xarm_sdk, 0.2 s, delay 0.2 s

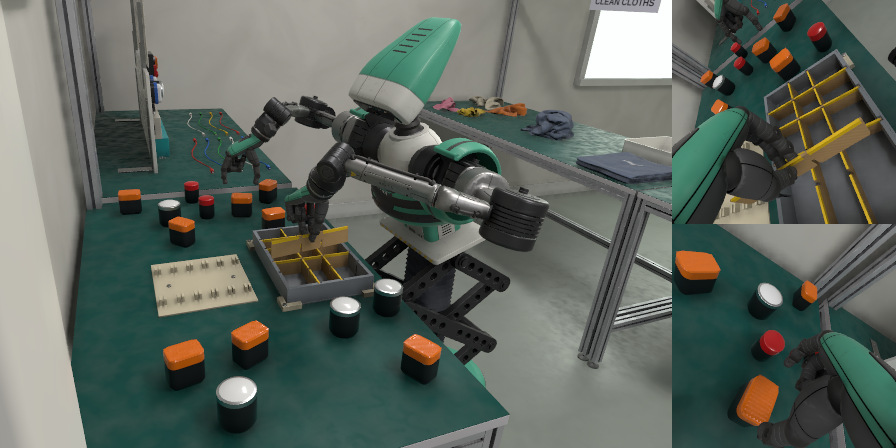R 459 -290 109, 0 -1 -100, 93 -36 0, 48, tips 15 4 124, 15 90 125, 6 44 74, -10 40 66, -22 39 60. L 435 139 121, 2 0 -100, -8 100 0, 0, tips 15 -40 124, 24 -53 125, 7 -54 125, -10 -42 56, -22 -42 51. Camera 864 1050 590, -43 -81 -40, -89 45 5
right.set_servo_cartesian([458.9, -290.1, 108.6, 179.9, 0.3, 69.0])
right.set_gripper_position(421)
right.move_thumb(15.4, 4.2, 124.3)
right.move_index(15.0, 89.7, 125.4)
right.move_middle(6.5, 43.7, 74.5)
right.move_ring(-9.8, 40.0, 66.3)
right.move_little(-21.5, 38.9, 59.6)
left.set_servo_cartesian([434.7, 139.3, 121.2, -179.9, 1.0, -175.4])
left.set_gripper_position(0)
left.move_thumb(14.9, -39.7, 123.9)
left.move_index(23.9, -53.2, 124.9)
left.move_middle(6.8, -53.6, 125.0)
left.move_ring(-10.5, -42.1, 56.3)
left.move_little(-22.0, -41.7, 51.3)

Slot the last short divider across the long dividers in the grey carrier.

right.set_servo_cartesian([458.8, -290.1, 108.1, 179.9, 0.4, 69.0])
right.set_gripper_position(423)
right.move_thumb(15.3, 4.1, 124.3)
right.move_index(15.0, 89.4, 125.1)
right.move_middle(6.5, 43.0, 74.6)
right.move_ring(-10.1, 40.1, 66.8)
right.move_little(-21.3, 38.9, 59.7)
left.set_servo_cartesian([414.0, 149.3, 92.6, -179.9, 0.5, -185.0])
left.set_gripper_position(3)
left.move_thumb(15.7, -48.8, 120.7)
left.move_index(22.5, -48.3, 123.1)
left.move_middle(5.8, -48.2, 122.2)
left.move_ring(-10.7, -42.4, 56.2)
left.move_little(-21.6, -41.7, 51.2)
